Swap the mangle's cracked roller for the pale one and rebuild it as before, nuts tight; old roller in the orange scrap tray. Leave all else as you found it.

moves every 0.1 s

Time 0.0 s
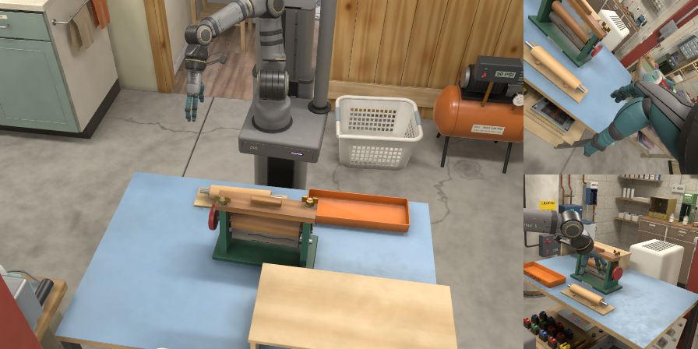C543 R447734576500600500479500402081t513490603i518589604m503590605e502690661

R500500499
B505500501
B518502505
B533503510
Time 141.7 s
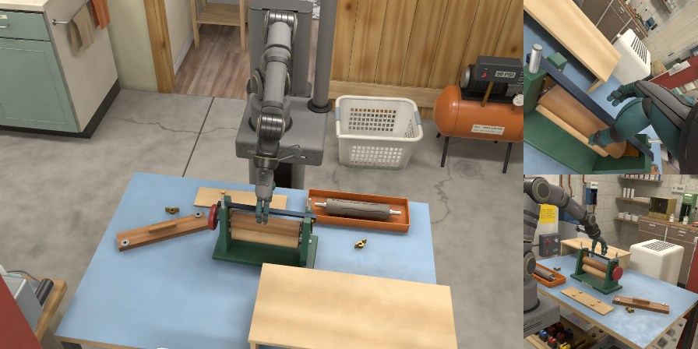C543 R499748485501600502476502403064t513501605i520577606m506577606e509670582

hold
R499498500
R496488501500499500500
R489476502500497500500
R471467506500494500500
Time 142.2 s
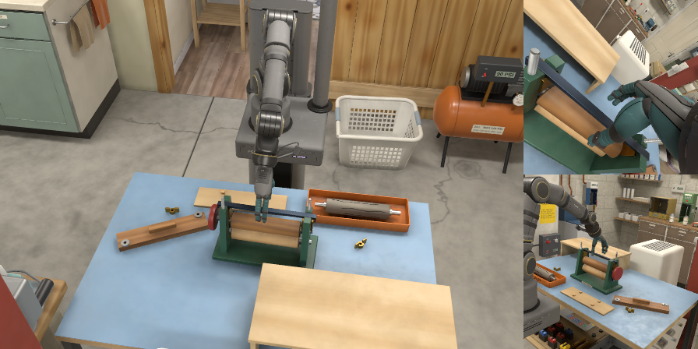C543 R498745486501600502477502403067t513500605i520579606m506579605e508669584

R452464510499490500500
R436469514499486500500
R427477515499484500500
R423488516499483500500
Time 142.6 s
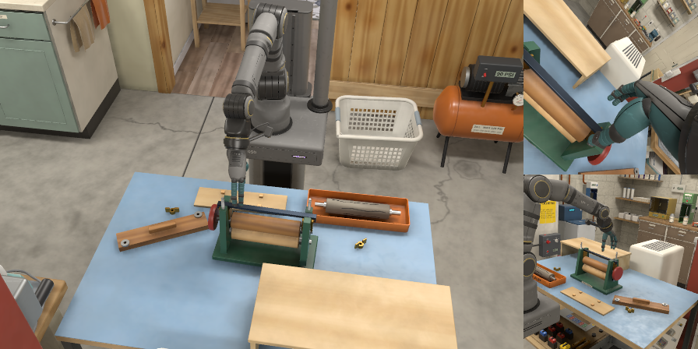C543 R480735490501600502491502400067t513500605i520579606m506579605e501668588

R422498516499482500500
R422508516499482500500
R423517516499483500500e469517474
R427529515499484501500
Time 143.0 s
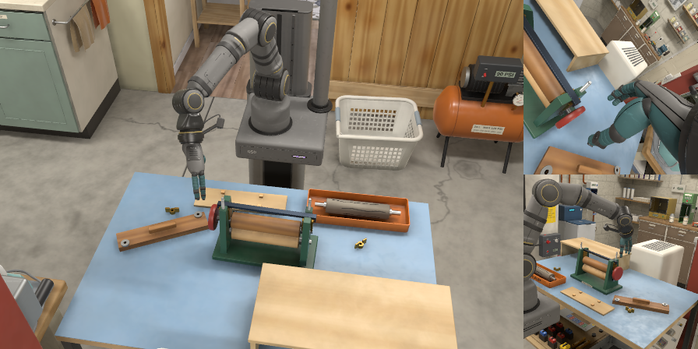C543 R454736495501600501511501401067t513500605i520579606m506579605e492671582

R432539514499485501500
R440550513499487501500
R449559511499489500500
R461567509499491500500
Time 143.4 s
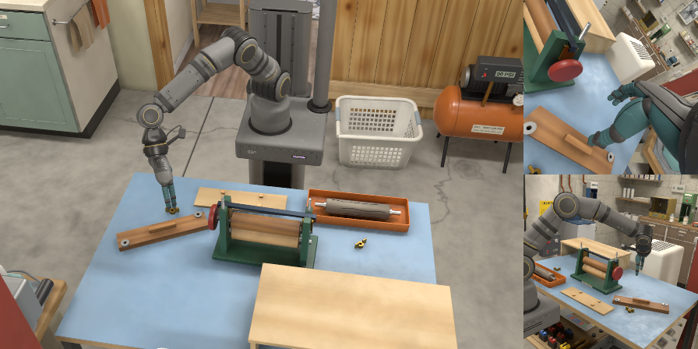C543 R433751499501600501527500404067t513500605i520579606m506579605e478681573

R472570506499494500500
R484563504500496501500
R492550502
R497531501
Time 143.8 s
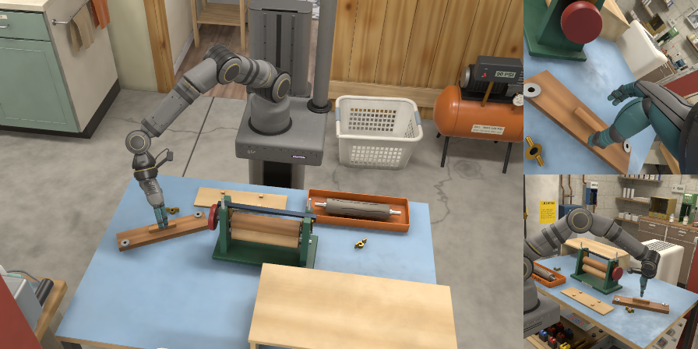C543 R425771501501600500532500405067t513500605i520579606m506579605e469691568

hold
hold
hold
hold
hold
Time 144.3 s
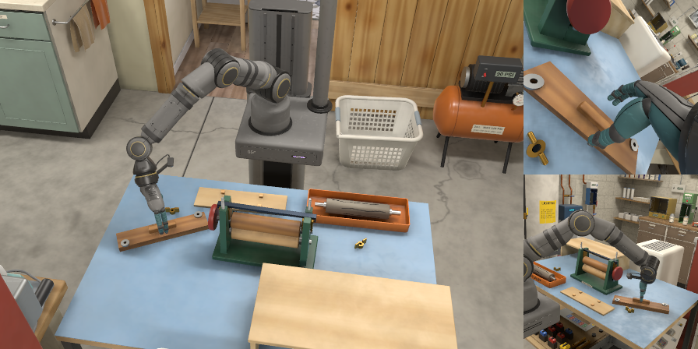C543 R425777501500600500533500405067t513500605i520579606m506579605e468693567

hold
hold
R501500499
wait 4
R499510501
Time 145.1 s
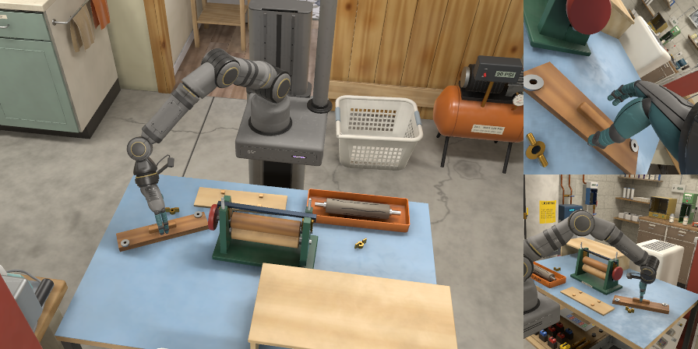C543 R425777501500600500533500405067t513500605i520579606m506579605e468693567

R499521501499500500500
R499528500
R500527500
R500519500
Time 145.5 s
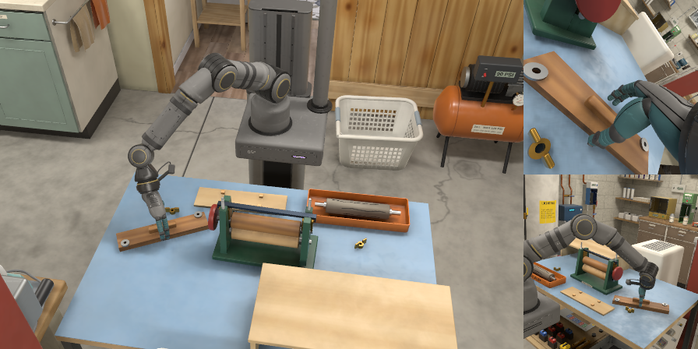C543 R425784501500600500533500405067t513500605i520579606m506579605e465696566

hold
R500503500
hold
hold
Rt500504500i500496500m500495500
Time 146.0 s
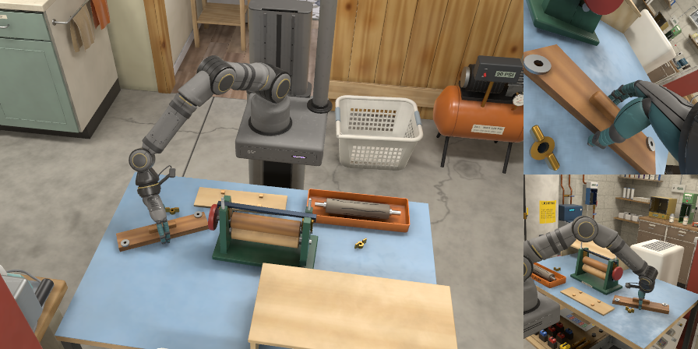C543 R425787501500600499533499405067t513500605i520579606m506579605e465698566

hold
Rt500504500i500496500m500495500
Rt499504500i500496500m500495500
Rt499504500i500496500m500495500
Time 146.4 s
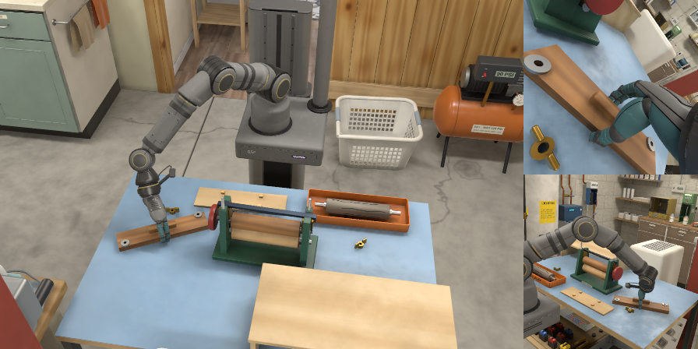C543 R425787501500600499533500405057t513504605i520574606m506573605e465698566

Rt500504500i500496500m500495500
Rt500499500i500496500m499500500
Rt500501500i500501500m500499500
Rt500511500i500496500m500494499
Rt501522498i499491500m500489498
Rt502529495i499486498m499486496
hold
Rt502528494i499486498m499485496
Rt502528495m500485497
hold
hold
Rt503528495
hold
Rt502528495
hold
hold
Rt501529495
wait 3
R500490500
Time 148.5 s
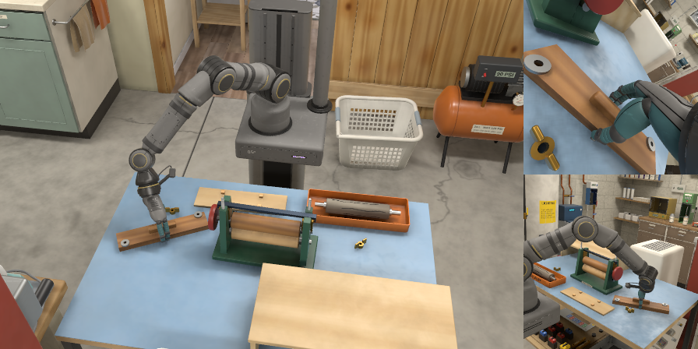C543 R425787501500600500533500405051t513507605i520570605m506570605e465698566

R500478500e508490501
R501458500
R503442500
R505428499500501500500
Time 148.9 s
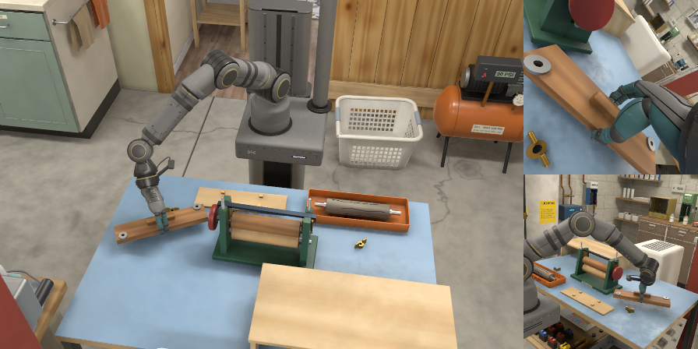C543 R425779501500600499533500405051t512507605i520570605m506570605e468692567

R510422498500502499500
R516420496500504499500
R523420495500505500500
R531423493500507500500
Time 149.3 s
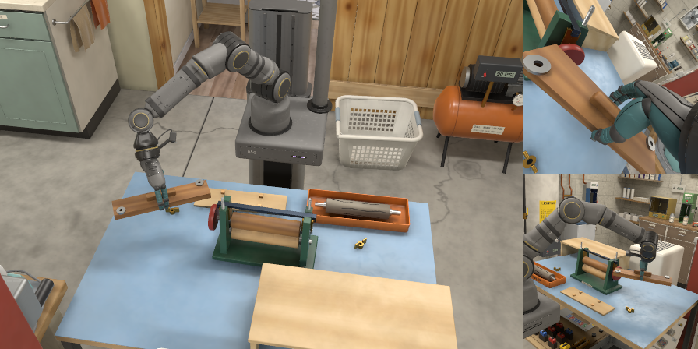C543 R430750500500600499529499404050t512507605i520570605m506570605e477682573

R540428492501508500500
R549435490501510499500
R557443489500511500500
R564452487500513500500
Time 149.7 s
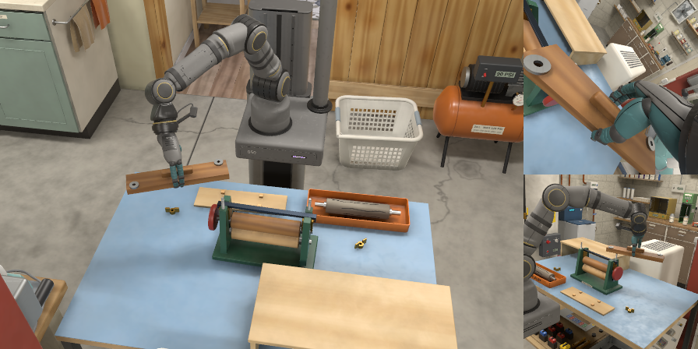C543 R445727497500600500518500402050t512507605i520570605m506570605e489673581

R571462486500514500500
R575473484500515499500
R578484483500515499500
R579497483500516499500
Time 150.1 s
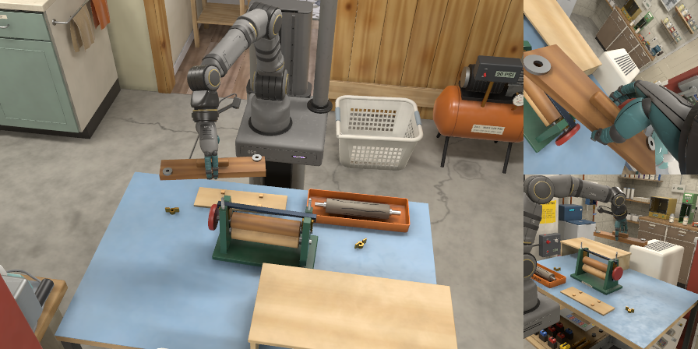C543 R466717492500600500504500400050t512507605i520570605m506570605e498668589

R578508483500516499500
R570522485500514500500
R559532487499512500500
R539538492
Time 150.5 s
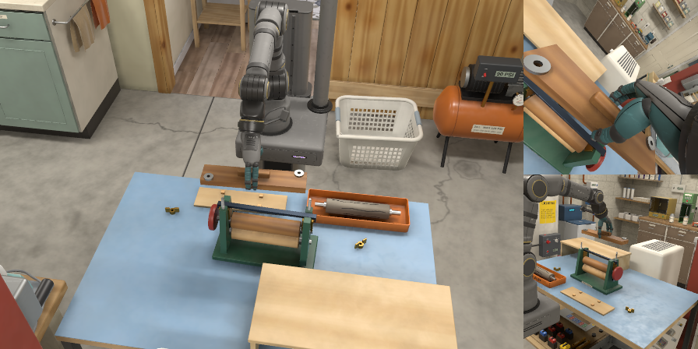C543 R494723487500600500485500401050t512507605i520570605m506570605e504667590

R521536496499504499500
R508525499
hold
hold
